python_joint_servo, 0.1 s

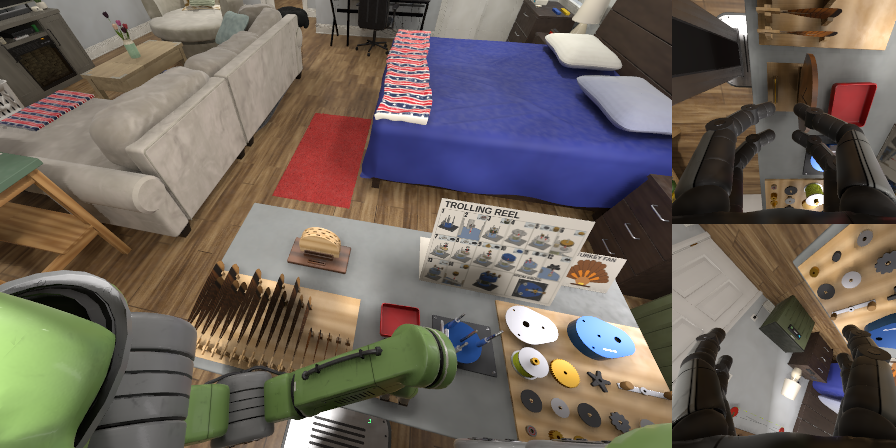R joints 80 -2 49 80 147 105 14, 179 -760 276, 11 -63 -77, 63 64 -44, 126, tips 18 -74 147, 18 74 147, -18 74 147, -18 -74 147. L joints -66 -30 60 90 103 165 -10, 214 -92 164, 3 0 -100, 100 0 3, 19, tips 18 18 146, 18 -18 146, -18 -18 147, -18 18 147. Torso joints 841. Base. Head 12 52. Camera 105 13 825, 60 13 -79, 21 -98 0
right.servo_j([1.398, -0.031, 0.852, 1.397, 2.564, 1.838, 0.243])
right.gripper.move(0.126)
right.move_thumb(0.018, -0.074, 0.147)
right.move_index(0.018, 0.074, 0.147)
right.move_middle(-0.018, 0.074, 0.147)
right.move_ring(-0.018, -0.074, 0.147)
left.servo_j([-1.159, -0.532, 1.047, 1.567, 1.795, 2.879, -0.171])
left.gripper.move(0.019)
left.move_thumb(0.018, 0.018, 0.146)
left.move_index(0.018, -0.018, 0.146)
left.move_middle(-0.018, -0.018, 0.147)
left.move_ring(-0.018, 0.018, 0.147)
torso.move(0.841)
base.move(0.000, 0.000, 0.000)
head.move(0.208, 0.906)

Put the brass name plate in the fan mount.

left.servo_j([-1.166, -0.523, 1.026, 1.578, 1.797, 2.872, -0.159])
left.move_middle(-0.018, -0.018, 0.146)
left.move_ring(-0.018, 0.018, 0.146)
head.move(0.207, 0.906)
